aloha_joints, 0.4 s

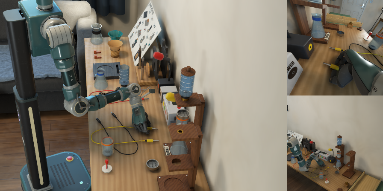R joints 1 16 -9 88 -30 -95 139, 433 -364 757, 38 -27 -89, -53 -85 3, 12, tips 18 28 106, 18 66 108, 6 43 74, -10 40 66, -21 39 60. Torso joints 783. Base. Camera -358 -1776 2175, 38 71 -59, 90 -44 4
[0.023, 0.275, -0.160, 1.535, -0.529, -1.657, 2.421, 0.13, 0.018, 0.028, 0.106, 0.018, 0.066, 0.108, 0.006, 0.043, 0.074, -0.010, 0.040, 0.066, -0.021, 0.039, 0.060, 0.783, 0.000, 0.000, 0.000]

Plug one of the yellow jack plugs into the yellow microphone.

[0.023, 0.275, -0.161, 1.531, -0.530, -1.657, 2.421, 0.05, 0.018, 0.032, 0.107, 0.018, 0.058, 0.107, 0.006, 0.043, 0.074, -0.010, 0.040, 0.066, -0.021, 0.039, 0.060, 0.783, 0.000, 0.000, 0.000]
